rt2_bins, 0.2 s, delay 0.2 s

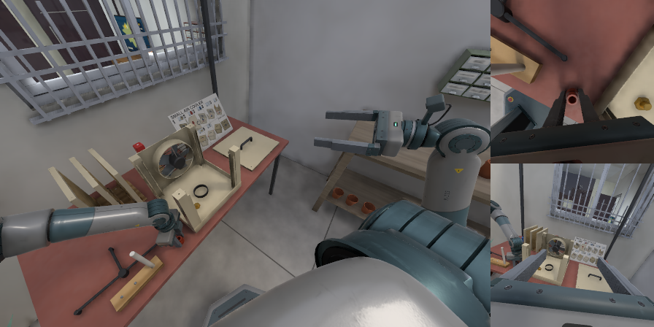R 374 -436 506, 83 50 -23, 53 -84 9, 128. L 488 97 17, 0 0 -100, 91 -42 0, 31. Base. Camera 123 -39 777, 61 -33 -72, -47 -88 0

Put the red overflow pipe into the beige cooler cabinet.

0 128 128 128 128 128 128 0 129 131 160 127 128 131 214 128 128 128
